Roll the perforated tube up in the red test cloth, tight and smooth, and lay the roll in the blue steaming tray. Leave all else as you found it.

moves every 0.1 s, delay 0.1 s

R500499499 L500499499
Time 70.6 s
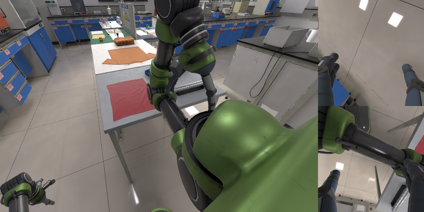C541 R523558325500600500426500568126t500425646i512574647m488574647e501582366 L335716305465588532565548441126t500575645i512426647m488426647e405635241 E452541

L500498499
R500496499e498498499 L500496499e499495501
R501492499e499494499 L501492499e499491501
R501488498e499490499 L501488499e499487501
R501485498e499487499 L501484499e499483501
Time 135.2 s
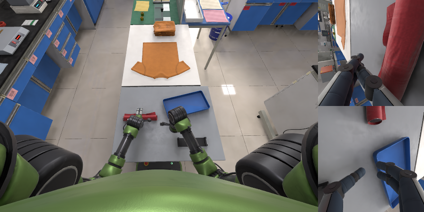C563 R523702322499588548498452588022t500480646i512519647m488519646e561655234 L465715345497556583502583444000t500473640i512476657m488478656e439654228 E500563

Li500509497m500511496
L500500499i500508497m500510496
L500501494
L500504484m500508497
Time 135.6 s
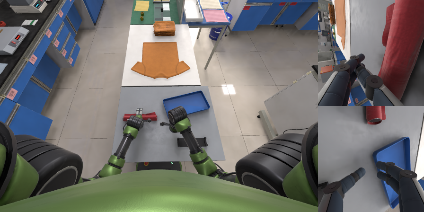C563 R523703321499588547499453588022t500480646i512519647m488519646e561655234 L465715344497556583502583444000t500472639i512478655m488480654e438654227 E500563

L500509478i500508499
L500513482m500508497
L499513494t500494495i500508500m500507497
L499509506i500507499
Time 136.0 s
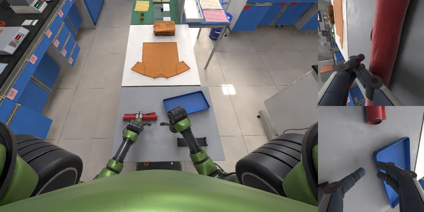C563 R523702321499588548498452588022t500480646i512519647m488519646e561655234 L465719339497556583502583444000t500471639i512477655m488480653e436653224 E500563

L499505518t500493494i500508499m500507499
L498505531t500491493i500510499m500509500
L498506545t500489491
L497506557t500488490m500510500
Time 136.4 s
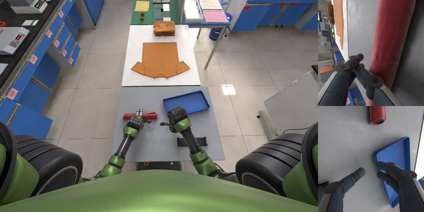C563 R523703322499588548499452588022t500480646i512519647m488519646e561655235 L465719349497556583502583444000t500470638i512476656m488478654e440655233 E500563

L497506561t500486489i500511499m500511500
L496506558t500485487
L497505549t500483485i500511499
L497504535t500482484i500511499m500513499
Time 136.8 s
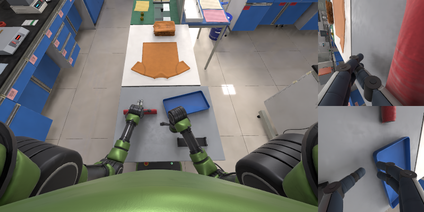C563 R523703321499588548499452588022t500480646i512519647m488519646e561655234 L464719368497557582502582443000t500470638i512475656m488477656e446656250 E500563

L498502522t500480482
L499499511t500479480i500513499
L500494505t500477479i500512499m500517498
L500487502t500476477m500514499
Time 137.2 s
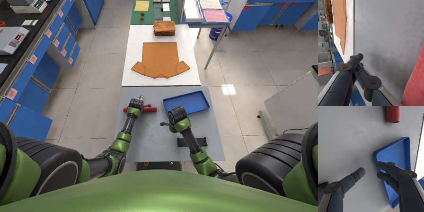C563 R523703321499588547498453588022t500480646i512519647m488519646e561655234 L464719374497558582502582442000t500470638i512474657m488476657e447655256 E500563

L500484501t500477478i500512499m500515498
Lt500487489i500512499m500516498
L500494499t500490492
Lt500491493i500512499
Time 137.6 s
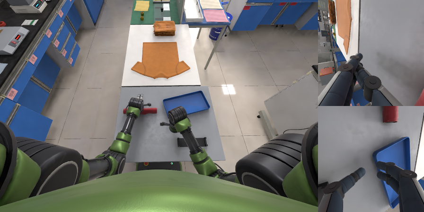C563 R523702321499588547499453588022t500480646i512519647m488519646e561655233 L464715374497556583502583444000t500471638i512474657m488475657e447655255 E500563

Li500510498m500514497
Lt500490492
Lt500490493i500509497m500512496
Li500509497m500513496
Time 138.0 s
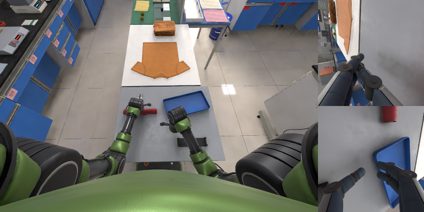C563 R523703321499588547498453588022t500480646i512519647m488519646e561655233 L464715374497556583502583444000t500472639i512477656m488479656e447655254 E500563

R494500501t500494500i500507500m500506501 L495497498t500492494i500508497m500510497
R480502508500500501500t500485500i500515500m500515501 L484491495t500493495m500509497
R464503515499499502500t500483500i500517500m500517500 L471485490t500494495i500508497m500509497
R451505522497499503500 L460480485i500507497m500508497
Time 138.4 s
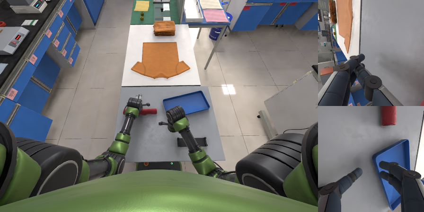C563 R519703323499588547499452588041t500470646i512528647m488528647e560655235 L461713373497556583502583444000t500471639i512478655m488480655e446655254 E500563

R443505525495499503500 L453481480499500500500t500493494m500508497
R439505526493499503500 L450484475498500500500m500507497
R439505526491499503500 L450487471497500500500i500506497m500507497
R439505526489498503500 L451490469497500500500t500493495
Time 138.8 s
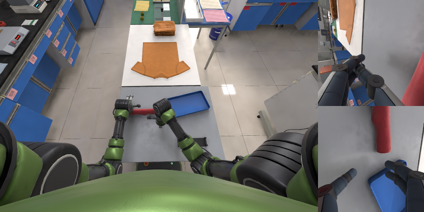C563 R497705333495591540499460591058t500462646i512537647m488537647e548655256 L443707365497558581502582442000t500470638i512479653m488480653e445656243 E500563

R440505527488498503500 L451491468497500500500t500493495
R440505527488498503500 L451492468497499500500
R443505526489499503500 L451493468497499500500t500495496i500506499
R449504522491499503500 L452493468496499500500m500507498
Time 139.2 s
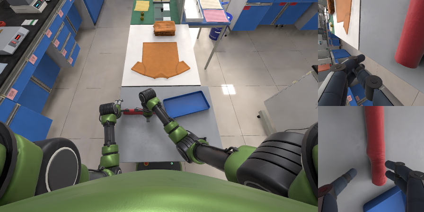C563 R476708342492596527498473596058t500462646i512537647m488537647e532648276 L425704354498561579502579439000t500470638i512479652m488480652e447655236 E500563

R461503516493499503500 L454493470i500506499
R478501508 L461493473497500501500
L471494479
L484496487
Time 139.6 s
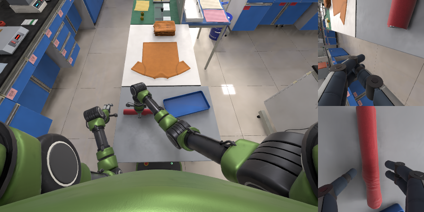C563 R465709346490597520498479598058t500462646i512537647m488537647e524641285 L411702344498564577502577436000t500470638i512479652m488480652e451655235 E500563

hold
hold
hold
hold
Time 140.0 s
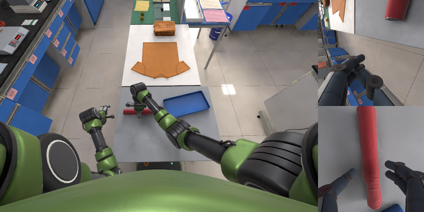C563 R465709346489597521498479598058t500462646i512537647m488537647e524641285 L409702343497564577502577436000t500470638i512479652m488480652e451655235 E500563

R499509503497501500500t500501500i500499500m500499500
R498518505494501500500
R498522506493501500500
R499520503494500500500
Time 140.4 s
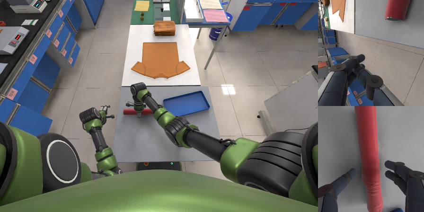C563 R464713348490598516499483599057t500462646i512536647m488537647e523639288 L409702343497564577502577436000t500470638i512479652m488480652e451655235 E500563

R500516501496500500500
R501513500497500500500 Lm500506499
R501507499
hold
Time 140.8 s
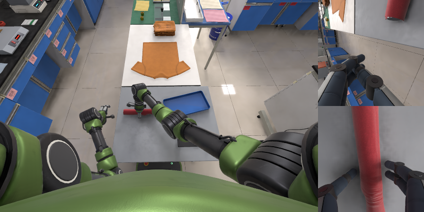C563 R464719348490599511499489599057t500463646i512536647m488536647e519634293 L409702343497564577502577436000t500470638i512479652m488480652e451655235 E500563

hold
R501501499
hold
Rt500504500i500495500m500496500 Li500505499
Rt500505500m500495500
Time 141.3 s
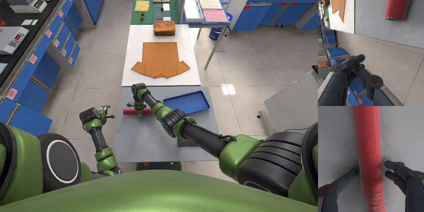C563 R464719348490599510499490599056t500463646i512536647m488536647e518633295 L409702343497564577502577436000t500470638i512479652m488480652e451655235 E500563

Rt500505500i500495500m500495500
Rt500505500i500495500m500495500
Rt500505500i500494500m500495500
Rt500505500i500494500m500495500
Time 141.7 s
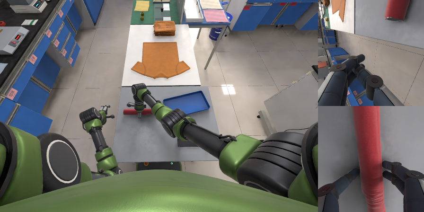C563 R464719348490599510499490599043t500469646i512529647m488530647e519633295 L409702343497564577502577436000t500470638i512479652m488480652e451655235 E500563

Rt500505500i500494500m500495500
Rt500505500i500494500m500495500
Rt500505500i500494500m500495500
Rt500505500i500494500m500495500 Lt500495497
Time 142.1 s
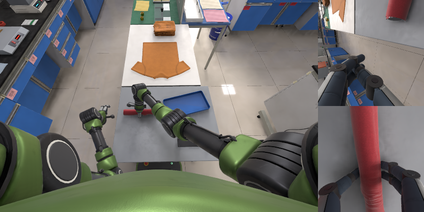C563 R464719348490599510499489599034t500473646i512524647m488524647e519633295 L409702343497564577502577436000t500470638i512479652m488480652e451655235 E500563

Rt500506500i500493499m500495500
Rt500501500i500492499m500494500
Ri500497498m500493499 Lt500497498
Rt500501499i500497499m500492499
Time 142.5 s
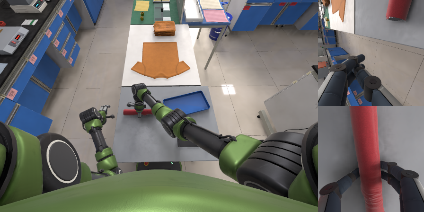C563 R464719348490599511499489599034t500472646i512523647m488522648e518633295 L409702343497564577502577436000t500470638i512479652m488480652e451655235 E500563

Rm500495499
Rt500507498i500493498m500494498
Rt500512497i500489497m500490497
Rt500516496i500486496m500487496 Li500505500
R501499499
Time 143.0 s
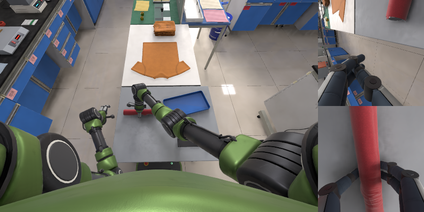C563 R464719348490599511499489599033t500472645i512523647m488522648e519633295 L409702343497564577502577436000t500470638i512479652m488480652e451655235 E500563

R501493499501500500500 Li500505500
R502485499503500500500
R507471500507500501500
R516463501509499501500 Lt500496497
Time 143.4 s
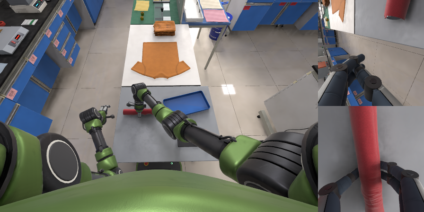C563 R465715348490599514499486599033t500472646i512522647m488522648e521636291 L409702343497564577502577436000t500470638i512479653m488480652e451655235 E500563

R534469505509498501500t500511497i500490497m500490497
R551482510507496500500t500510497i500491497m500491497 Lt500495496
R563494513508496501500t500511497i500490497m500490497 Lt500496497
R566498514510495501500t500513497i500489497 Lt500495496
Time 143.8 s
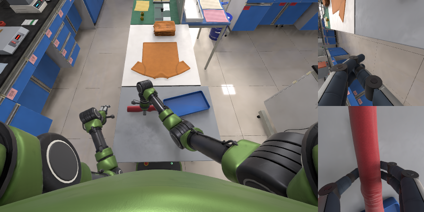C563 R479707352488596523496476597033t500472645i512522647m488522647e532644283 L409702343497564577502577436000t500470638i512478653m488480652e451655235 E500563

R567499513511496501500t500515496i500488496m500488496
R566499514511495501500t500516496i500487496
R566499514509495500500 Li500505498
R566499514507495500500
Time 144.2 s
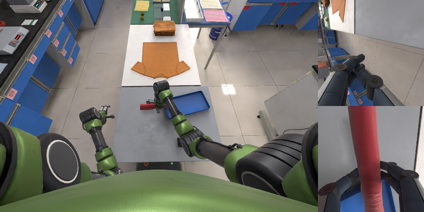C563 R502707357484593534490464593033t500472646i512522647m488521647e543650275 L409702343497564577502577436000t500470638i512479653m488480652e451655235 E500563

R566499514506495500500
R566499515505495500500 Li500505499
R566500516503496500500
R565500518501496499500
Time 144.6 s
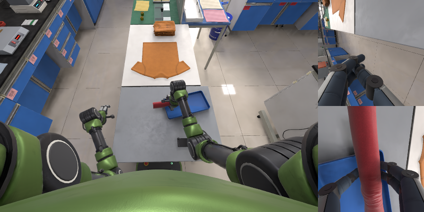C563 R525707363481590538485459590033t500472646i512522647m488521647e550652272 L409702343497564577502577436000t500470638i512479652m488480652e451655235 E500563

R564502520499497499500
R561503523497497498500
R553504522495498498500
R543504520494499498500
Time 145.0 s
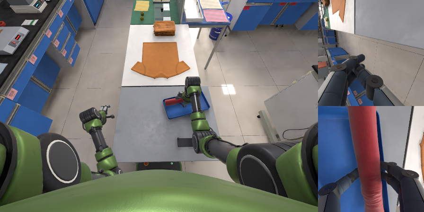C563 R545708370480591536481461590033t500472646i512522647m488521647e554650277 L409702343497564577502577436000t500470638i512479652m488480652e450655235 E500563

R526502512495500498500
R512500505 L500499499
hold
hold
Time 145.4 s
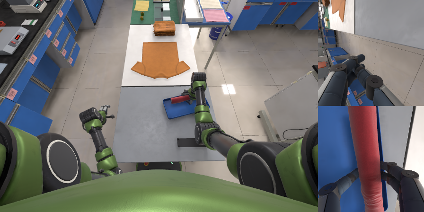C563 R554709373482593531480466592033t500472646i512522647m488521647e557646286 L409701343497564577502577436000t500470638i512479652m488480652e450655235 E500563

hold
R500499499
hold
hold
Li500505498
